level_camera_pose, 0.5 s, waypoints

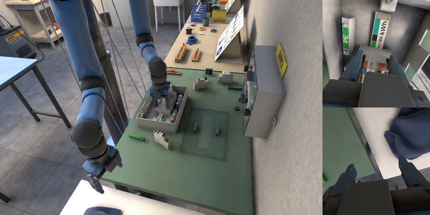R -231 606 339, 0 100 0, -45 0 -89, 94. L -54 668 757, 0 100 0, -96 0 29, 56. Base. Camera 738, -6 67 74, 100 8 0
R442651335500600500455500411094 L487667439500600500404500529056 B500500500

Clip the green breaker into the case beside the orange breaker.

R442652335 L493652445500600500403500523060
